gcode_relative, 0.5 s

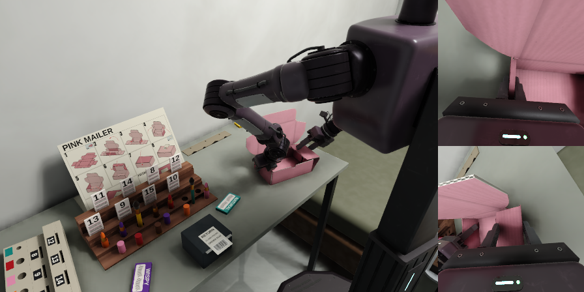R 440 -118 848, 46 44 -77, -4 -86 -51, 51. L 458 94 807, 55 -3 -84, -4 -100 0, 9. Base. Camera -391 720 1606, 74 -38 -55, -46 -89 -1

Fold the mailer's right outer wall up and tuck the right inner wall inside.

T1 G91 G1 X4.6 Y21.0 Z0.9 A-17.7 B-7.0 C-1.5 S50.8
T2 G91 G1 X0.1 Y0.3 Z-0.1 A0.0 B0.0 C0.0 S8.2
